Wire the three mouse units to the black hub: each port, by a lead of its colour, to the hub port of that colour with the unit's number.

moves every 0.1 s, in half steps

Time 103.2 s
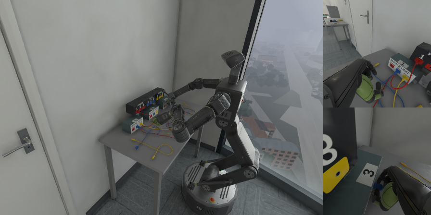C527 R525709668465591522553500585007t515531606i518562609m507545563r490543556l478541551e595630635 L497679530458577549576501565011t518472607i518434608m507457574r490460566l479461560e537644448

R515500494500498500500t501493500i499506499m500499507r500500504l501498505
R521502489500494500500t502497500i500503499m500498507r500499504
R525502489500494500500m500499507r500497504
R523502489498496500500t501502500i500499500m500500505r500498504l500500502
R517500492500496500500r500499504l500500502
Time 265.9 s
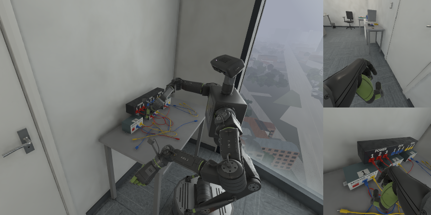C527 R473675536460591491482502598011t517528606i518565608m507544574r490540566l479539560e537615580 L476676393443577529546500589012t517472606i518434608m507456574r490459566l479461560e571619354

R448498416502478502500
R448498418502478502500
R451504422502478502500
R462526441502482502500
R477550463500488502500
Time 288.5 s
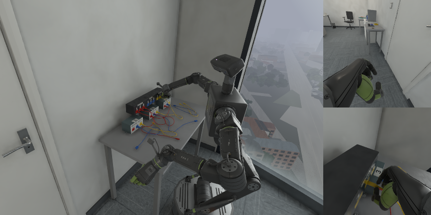C527 R508681649465591520549500587006t517532607i518562608m506544572r490540563l479539558e584611616 L476675393443577529546500589012t517472606i518434608m507456574r490459566l479461560e570619354

R517492492t500493501i499508500m500500502r500501503l500500502
R532486481500502498500t500498499i500502500m500500502r500500502
R545478472
R548472451500504500500t500501499
R543472429498506500500
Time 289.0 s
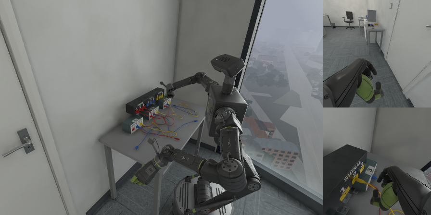C527 R519677640465591521551500586012t517528606i518566608m506544574r490540566l479539559e593611618 L476675393443577529546501589012t517472606i518434608m507456574r490459566l479461560e570619354

R514480411498508500500e492490497
R484490401500512500500e446482491
R468496397500514500500
R463500396500514500500
R464500398500512500500
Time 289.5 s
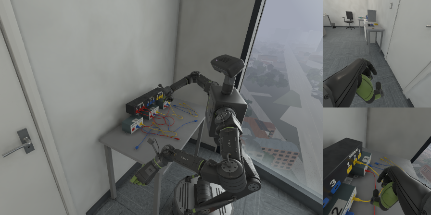C527 R514675613467591525560500580012t517528606i518566608m506544574r490540566l479539559e580608614 L476675393443577529546500589012t517472606i518434608m507456574r490459566l479461560e570619354

R466500398500512500500
R468500399500512500500
R466498400498512500500e406480446
R466498400498512500500e404466435
R464496400500514500500e407468424
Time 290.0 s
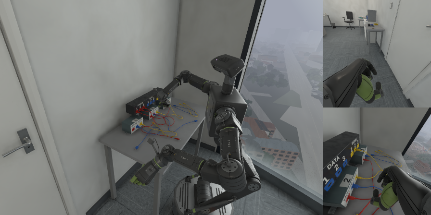C527 R506675585470591528569500572012t517528606i518566608m506544574r490540566l479539559e555605601 L476675393443577529546500589012t517472606i518434608m507456574r490459566l479461560e570619354

R466500400500514500500e419482424
R469502405500512500500e429490423
R475524423498510500500e442498429
R482546446498506500500e456518444
R492562473e473534465
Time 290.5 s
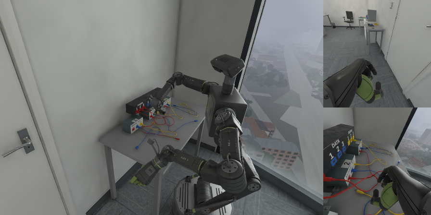C527 R499682564473591531576500565012t517528606i518566608m506544574r490540566l479539559e538604580 L476676393443577529546500589012t517472606i518434608m507456574r490459566l479461560e571619354

R499570494
R503572504
R502570502500500502500
R502566500e494550487
R502558502e499548492
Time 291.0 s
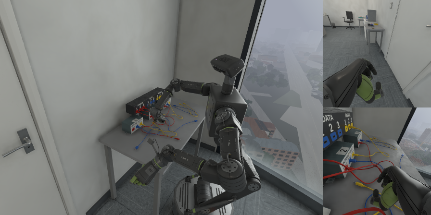C527 R499701564473591532576500565012t517528606i518566608m506544574r490540566l479539559e535616576 L476676393443577529546500589012t517472606i518434608m507456574r490459566l479461560e571619354

R502542502
R502524502
R502510502
hold
hold
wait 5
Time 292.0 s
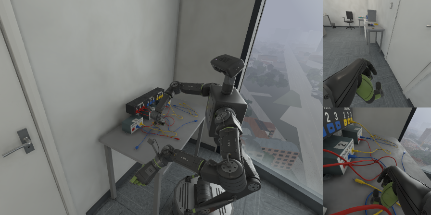C527 R499706564473591531576500565012t517528606i518566608m506544574r490540566l479539559e534621575 L476676393443577529546500589012t517472606i518434608m507456574r490459566l479461560e571619354

hold
R503500504
hold
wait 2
R501504508t500504500i500495500
R500514516
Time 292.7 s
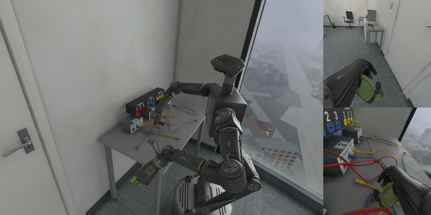C527 R499708565473591531576500565009t517530606i518564608m506544574r490540566l479539559e535621575 L476676393443577529546500589012t517472606i518434608m507456574r490459566l479461560e571619354

R500526526t500504500
R496534533498500500500t500501500i500498499r500500499
R497534525t500506497i501494496m500500498r500500498l500500499
R501530510t500499499i500498499m499500500r500501500l500500501
R502522502500500500500t501504498i501494498m500500498r500501498l500500499
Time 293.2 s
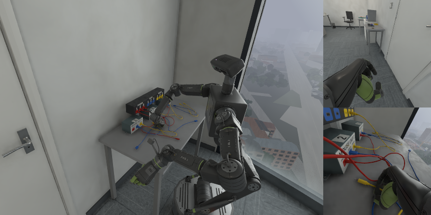C527 R498716570473591531576500565001t517534605i519558606m506543573r491540566l479539559e536627575 L476675393443577529546500589012t517472606i518434608m507456574r490459566l479461560e571619354

R502512500t500498502i499503502m500500501r500500501l500500501
R502506500t500499501i499504502
Rt499497502i499505503m500500502
Rt499497502
Rt499496503i499505503
hold
Rt499502502i500498502
Rt499503501i500497501
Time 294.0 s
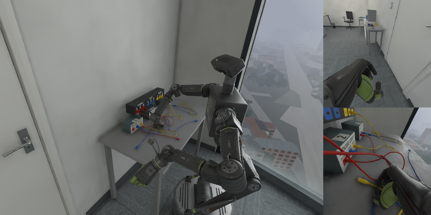C527 R498716570473591531576500565002t518534606i518560607m506543574r491540566l479539560e536627574 L476675393443577529546500589012t517472606i518434608m507456574r490459566l479461560e570619354

Ri500496501
Rt499503500i500495500
Ri500495500
Ri501495500
Rt500502500i501495500
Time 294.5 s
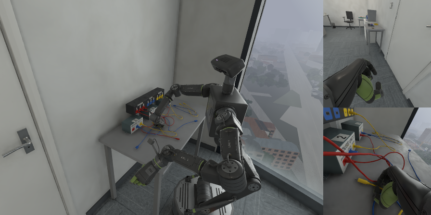C527 R498716570473591531576500565000t518538606i519555608m506543574r491540566l479539560e536627574 L476675393443577529546500589012t517472606i518434608m507456574r490459566l479461560e570619354

hold
Rt499503501i500496500
Ri499500500
Rt499504500
Rt499501499i500498499
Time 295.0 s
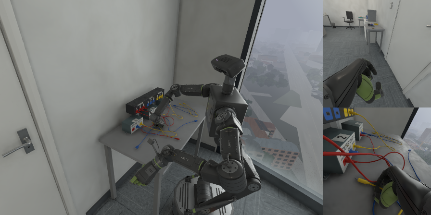C527 R498716570473591531576500565000t518539606i519553608m506543574r491540566l479539560e536627574 L476675393443577529546500589012t517472606i518434608m507456574r490459566l479461560e570619354

Rt500503498i501495498m500500498r499501498l500500498
Rt500505496i501492496m500500497r500500497
Rt500506496m500500497l501500497
Rm500500497r500500497
Rt500507497m500500497r500500497l501501498
